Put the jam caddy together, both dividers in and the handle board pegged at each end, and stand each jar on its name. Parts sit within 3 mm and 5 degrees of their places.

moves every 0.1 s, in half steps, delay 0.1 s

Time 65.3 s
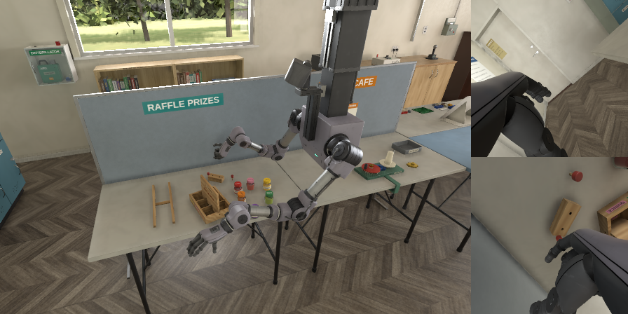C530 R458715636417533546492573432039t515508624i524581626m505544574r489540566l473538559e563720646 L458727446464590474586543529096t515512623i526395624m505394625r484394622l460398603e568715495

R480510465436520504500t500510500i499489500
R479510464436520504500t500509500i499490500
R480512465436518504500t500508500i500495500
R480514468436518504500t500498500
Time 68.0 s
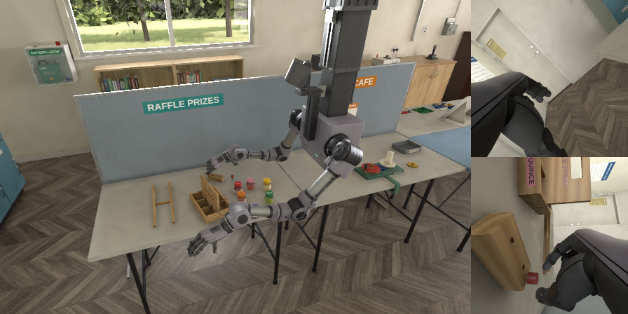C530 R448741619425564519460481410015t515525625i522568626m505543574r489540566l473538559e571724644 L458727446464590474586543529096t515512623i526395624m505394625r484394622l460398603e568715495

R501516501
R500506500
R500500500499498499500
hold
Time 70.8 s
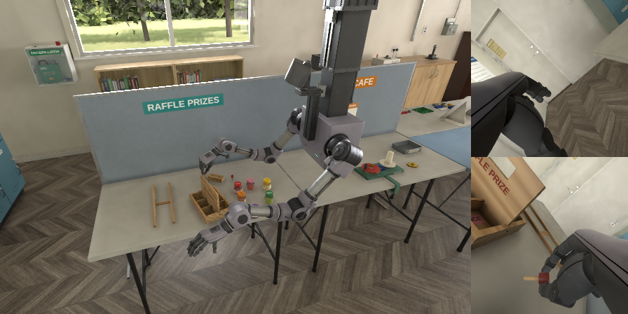C530 R442734604476597491424476440004t514533624i522560625m505545562r488543556l472540551e547718631 L458727446464590474586543529096t515512623i526395624m505394625r484394622l460398603e568715495

R477510463460524455500
R479514464460524455500
R479516464461524456500
R479516464461524456500
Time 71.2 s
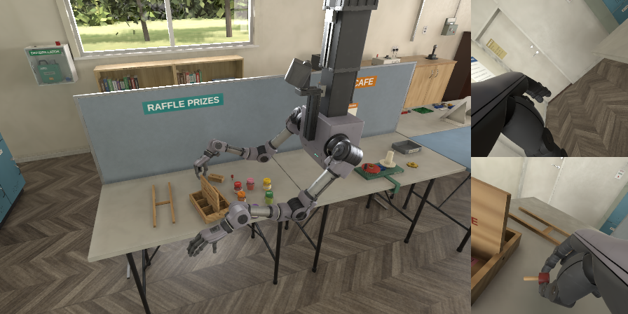C530 R438737595506593463408490461004t514533624i522560625m505545562r488543556l472540551e536712625 L458727446464590474586543529096t515512623i526395624m505394625r484394622l460398603e568715495

R482516467464522459500
R486518471470518465500
R496528472479512475500
R503536473490508488500
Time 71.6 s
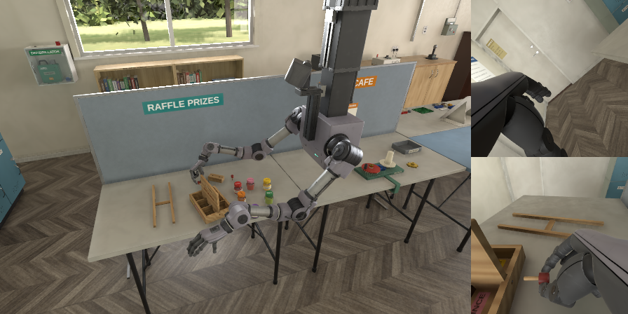C530 R436741587522578441404508474004t514533624i522560625m505545562r488543556l472540551e530706622 L458727446464590474586543529096t515512623i526395624m505394625r484394622l460398603e568715495

R509534478
R509528484
R504514493
hold
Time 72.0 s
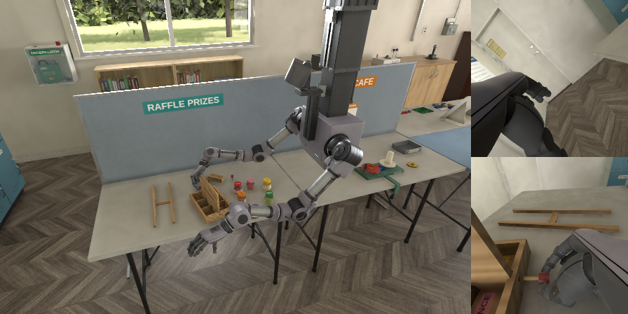C530 R437747584522577440403509476004t514533624i522560625m505545562r488543556l472540551e531708619 L458727446464590474586542529096t515512623i526395624m505394625r484394622l460398603e568715495

hold
hold
R503502494499494501500
R504502490497490500500t504510497
R504500490
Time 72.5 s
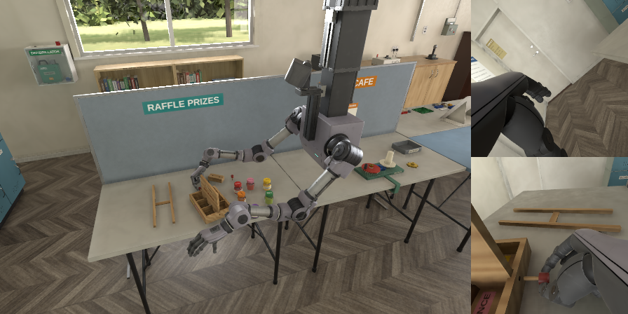C530 R438747583524576440404509473004t514533624i522560625m505545562r488543556l472540551e530707619 L458727446464590474586543529096t515512623i526395624m505394625r484394622l460398603e568715495

R501498493500498500500
R503500494
R503500497
R501500499
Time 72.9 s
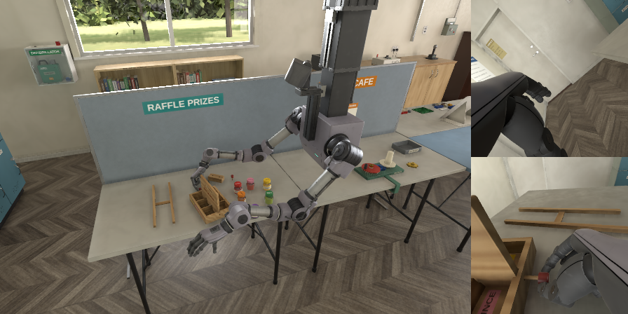C530 R438747581525576440405509471004t516533624i522560625m505545562r488543556l472540551e530708618 L458727446464590474586543529096t515512623i526395624m505394625r484394622l460398603e568715495

hold
hold
R503500494
R508500488
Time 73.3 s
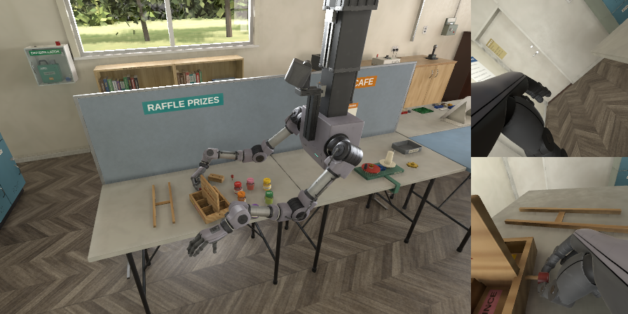C530 R438747581525576440405509471005t516533624i522560625m505545562r488543556l472540551e531708618 L458727446464590474586543529096t515512623i526395624m505394625r484394622l460398603e568715495

R509500484
R509500484
R508500486t501511497
R508500488
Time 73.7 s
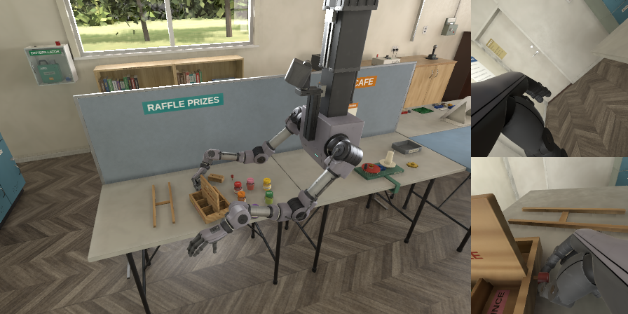C530 R440747577525576440405509471004t515533624i522560625m505545562r488543556l472540551e533710616 L458727446464590474586543529096t515512623i526395624m505394625r484394622l460398603e568715495

R504500493
hold
hold
Lm500501500
Lm500515500r501508501l500501501
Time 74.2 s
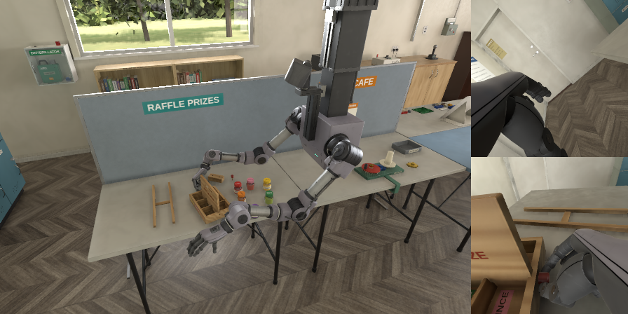C530 R441747577525576440405509471004t514533624i522560625m505545562r488543556l472540551e533710616 L458727446464590474586543529096t515512623i526395624m505394625r484394622l460398603e568715495

Lm500547485r503538496l504520506
Lm500555465r505562470l511551497
Li500501500m500540454r504552450l512561470
Lm500517465r501526455l507539452
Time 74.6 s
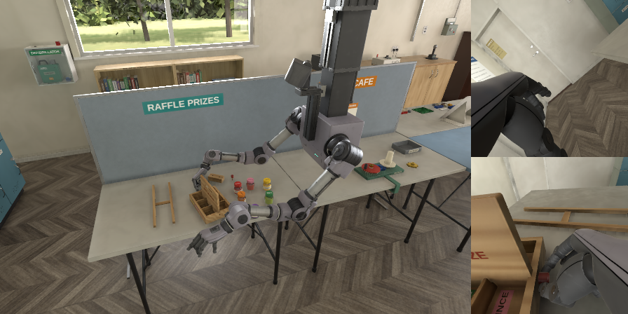C530 R441747577525576440405509471004t514533624i522560625m505545562r488543556l472540551e533710616 L458727446464590474586543529074t515512623i526395625m505452591r489456593l471451599e568715495

Lr500504474l502513464
Lr500500491
Lr500499496l500500495
Rt502505499i500495499 L501492499497500497500t500497501i499507501l500499497
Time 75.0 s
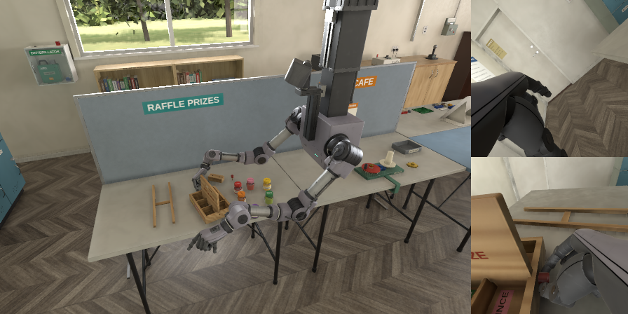C530 R441747577525576440405509471004t514533624i522560625m505545562r488543556l472540551e533710616 L458727446464590474586543529071t515512623i526396624m505457575r489460567l473463562e568715495

Rt499500500i500499500 L503478497491498495500t500493501i499511501
R497500506t500499500i500501500 L501460496484498491500t500491501i499512501
R491500516 L504448493478498485500t500490500i499511500
R486488525t500499500i500501500 L504440493472496483500t500490500i499511500
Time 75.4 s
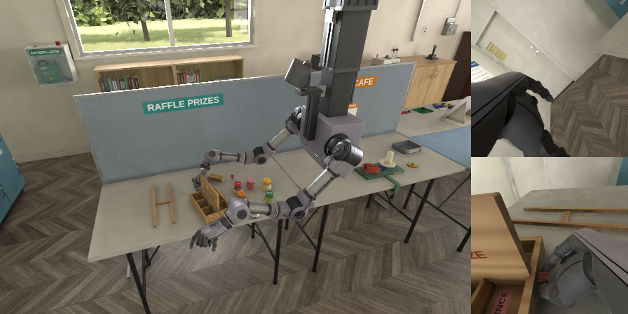C530 R440747578525576440405509471007t514532624i522561626m505545562r488543556l472540551e532709617 L459719445471589464588540526054t515502624i524410626m505457575r489460566l473463560e564713496

R483470525t500499500i500501500 L503440494474496484500t500489500i499511500
R485446522t500495500i500505500m500500501 L503444494477498484500t500489500i499510500
R488420516499498501500t501494500i501506500m500499505r500498505l500499504 L504458493481498488500t500489500i499510500
R492400503494496503500m500499506r500499505 L503476497490498493500t500489500i499511500
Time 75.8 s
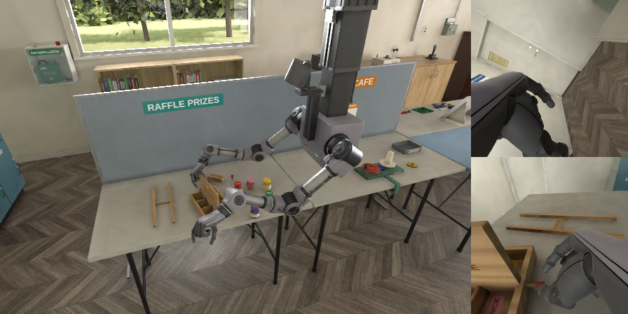C530 R437735583525576440405508471013t514528624i522565626m505545564r488542557l472539552e529706620 L460708443481583448592534521034t515489624i523423626m505457575r489460566l473463560e559709499

R495392490493494505500m500500506r500499505l500499505 Lt500490500i500505500
R496386478492492506500m500500506r500499505l500499504 L501498499499500499500t500492500i500505500
R497386468489490506500m500499505r500499505l500499504 Lt500502500
R499402450485488508500m500499504 Lt500493499i499513497m500500498r500500498l500500498
